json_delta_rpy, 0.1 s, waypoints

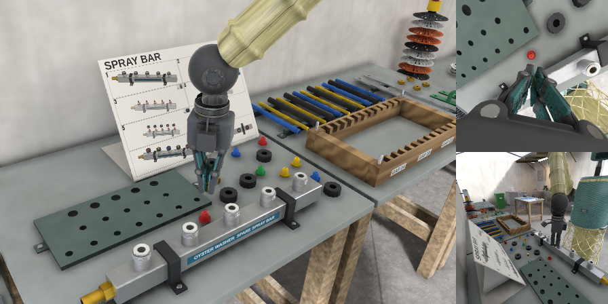R 714 5 130, 0 0 -100, -87 -50 0, 6. Base. Camera 273 530 613, 52 -68 -52, -77 -63 6

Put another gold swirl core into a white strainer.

{"arm": {"position": {"x": -10.8, "y": 24.6, "z": 2.9}, "rotation": {"roll": 0.1, "pitch": 0.1, "yaw": -1.4}, "grip": 0.00}}
